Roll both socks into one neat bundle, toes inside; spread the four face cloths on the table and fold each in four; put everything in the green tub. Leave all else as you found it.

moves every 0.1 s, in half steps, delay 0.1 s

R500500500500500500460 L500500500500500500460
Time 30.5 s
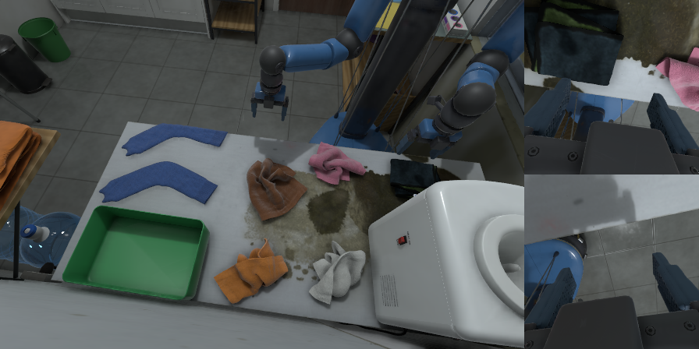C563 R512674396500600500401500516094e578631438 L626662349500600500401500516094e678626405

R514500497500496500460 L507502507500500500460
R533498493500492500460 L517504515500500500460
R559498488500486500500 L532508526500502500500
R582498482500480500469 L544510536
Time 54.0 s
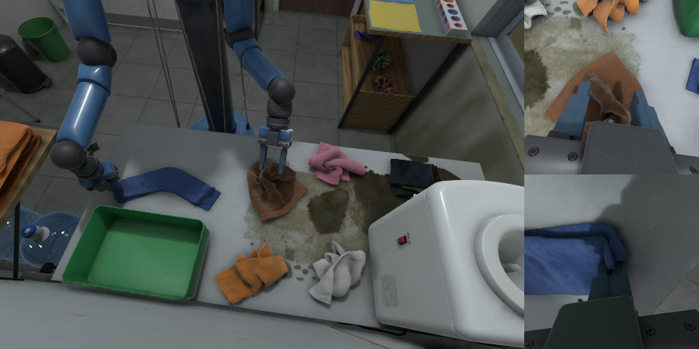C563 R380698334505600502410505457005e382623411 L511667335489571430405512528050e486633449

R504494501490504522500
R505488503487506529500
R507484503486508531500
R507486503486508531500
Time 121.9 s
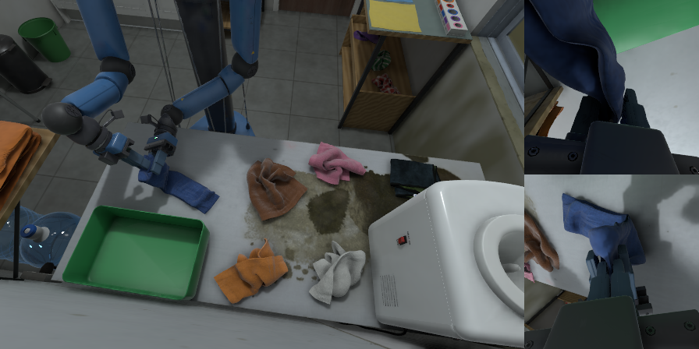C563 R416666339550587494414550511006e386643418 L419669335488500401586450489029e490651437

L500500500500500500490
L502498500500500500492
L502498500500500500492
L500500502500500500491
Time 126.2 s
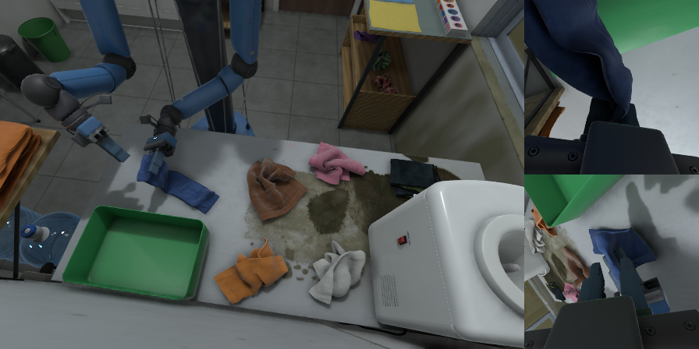C563 R404654339553577464436564542022e382647429 L418670335487500401586450489011e490651436

R477486498497530495500
R482488500497524496500
R487492498498518498500
R494496499
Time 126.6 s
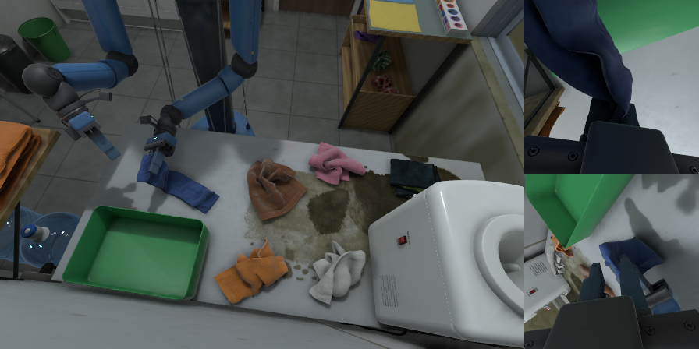C563 R400652339547574452448567553022e382649435 L418670335487500401586450489011e490651436

R498498498500502500500
R500500500
hold
hold
hold
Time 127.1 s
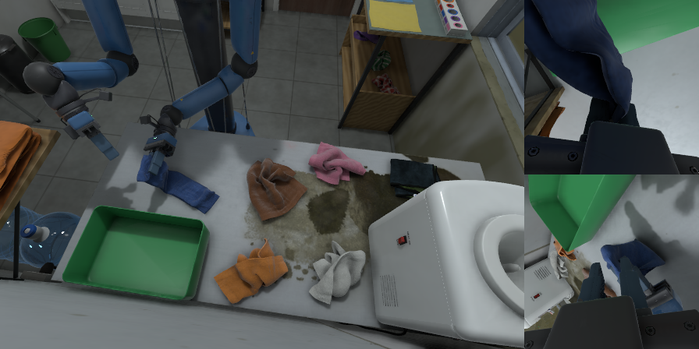C563 R399651339546574451450567554022e382649436 L418670335487500401586450489011e490651436

L500496502502502508500
L500492500503502518500
L500488500503504526500
L500486500504506532500
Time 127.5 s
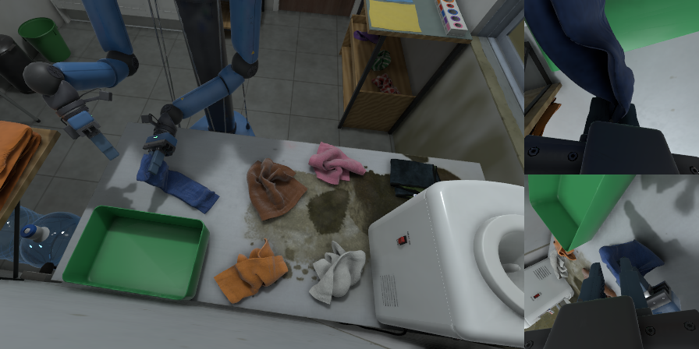C563 R399651339546574451449567554022e382649436 L418669335486500401590458487011e490651437

L500486500505506536500
L500486500507506537500
L500486500507506535500
L500488502507504535500
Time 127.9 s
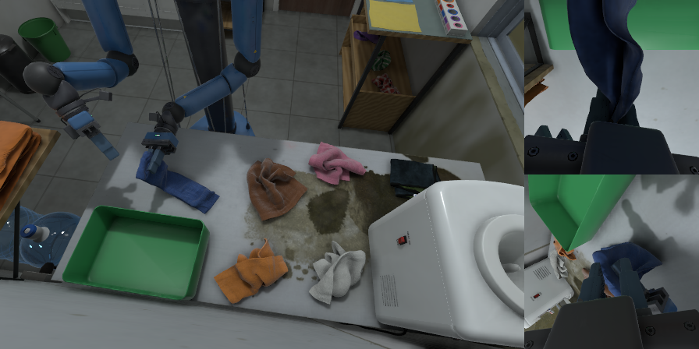C563 R399651339546574451449567554022e382649436 L418665335481501402597487481011e493651438

L500490502507504535500
L500488500507506535500
L500488500507506537500
L500490500509506537500
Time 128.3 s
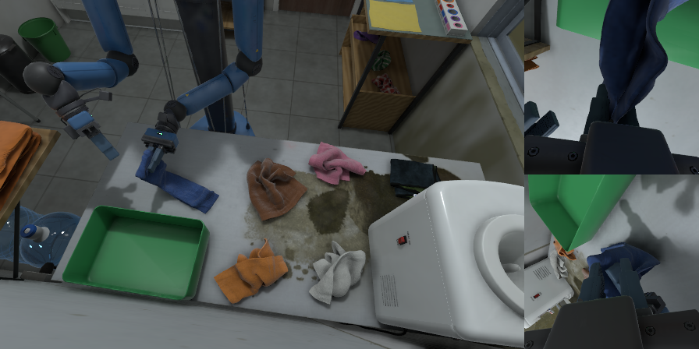C563 R399651339546574451449567554022e382649436 L418663335477501403597511478011e494651439

L498490500509506535500
L500492500509504535500
L500492500509504535500
L500492500509506535500
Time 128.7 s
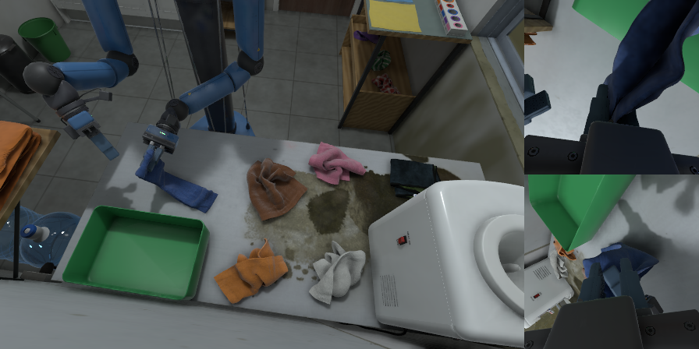C563 R399651339546574451449567554022e382649436 L418661335473501404588542476011e496651441

L500494502511506535500
L500494502511506535500
L500492500511504535500
L500492500511504535500
